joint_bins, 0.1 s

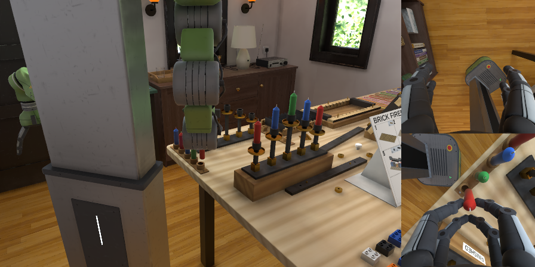R joints -13 -41 55 99 118 149 126, 332 -139 124, 0 0 -100, 100 9 0, 15, tips 18 -13 146, 18 18 146, -18 5 146, -18 -5 146. L joints 80 -43 62 93 59 -147 114, 128 464 128, 0 0 -100, 70 -71 0, 126, tips 18 74 147, 18 -74 147, -18 -74 147, -18 74 147. Torso joints 743. Base. Camera -651 -423 599, 88 27 -40, 29 -96 -2

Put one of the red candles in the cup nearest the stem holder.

134 133 144 108 125 131 97 1 128 128 128 128 128 128 128 128 128 128 128 128 128 128 128 128 128 128 128 255 128 128 128 128 128 128 128 128 128 128 128 128 128 128 128 128
